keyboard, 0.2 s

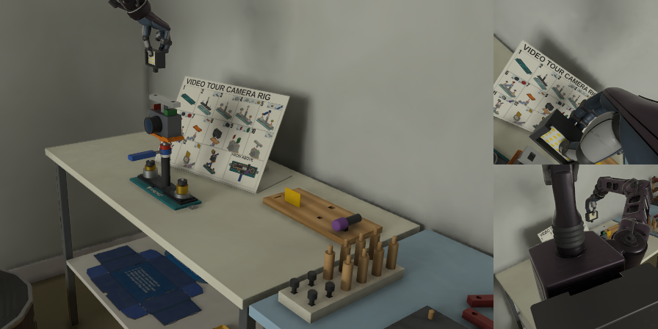R -242 236 1539, 1 100 0, 79 -1 61, 16, tips 14 25 104, 20 53 105, 6 53 105, -9 36 47, -18 36 43. Base. Camera 636, 1 34 94, 100 -3 0

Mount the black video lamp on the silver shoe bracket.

> f21 s1 x15
